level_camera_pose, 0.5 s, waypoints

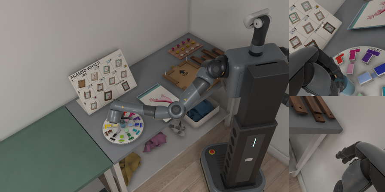R 626 1433 1423, -1 100 1, 28 -1 96, 96, tips 17 -13 122, 29 106 123, 6 107 125, -18 107 121. L -278 1384 1122, 1 100 6, 10 6 -99, 5, tips 17 -37 122, 25 -59 125, 6 -58 124, -14 -43 56. Base. Camera 2252, -7 72 69, 100 10 0
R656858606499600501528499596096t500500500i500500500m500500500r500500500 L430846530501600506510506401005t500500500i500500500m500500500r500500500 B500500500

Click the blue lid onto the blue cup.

L430845530501600506510506401000t502478491i499513495m500511495
